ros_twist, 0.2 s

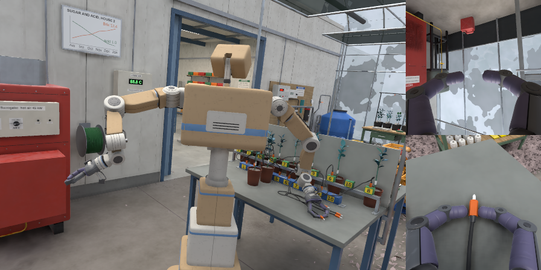R -131 -550 3, -81 -15 -57, -18 98 0, 14, tips 0 -16 130, 0 14 131. L -276 680 169, -18 84 -51, -98 -21 0, 25, tips 0 21 130, 0 -20 131. Base. Camera -1376 177 625, 98 -6 -18, -4 -100 9

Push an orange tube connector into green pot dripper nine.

right_twist: {linear: {x: 0.000, y: 0.000, z: 0.000}, angular: {x: 0.00, y: 0.00, z: 0.00}}
right_gripper: {position: 0.007}
right_thumb: {thumb_x: 0.000, thumb_y: 0.008, thumb_z: 0.000}
right_index: {index_x: 0.000, index_y: -0.012, index_z: 0.000}
left_twist: {linear: {x: 0.000, y: 0.000, z: 0.000}, angular: {x: 0.00, y: 0.00, z: 0.00}}
left_gripper: {position: 0.025}
left_thumb: {thumb_x: 0.000, thumb_y: 0.000, thumb_z: 0.000}
left_index: {index_x: 0.000, index_y: 0.000, index_z: 0.000}
cmd_vel: {linear: {x: 0.000, y: 0.000}, angular: {z: 0.00}}
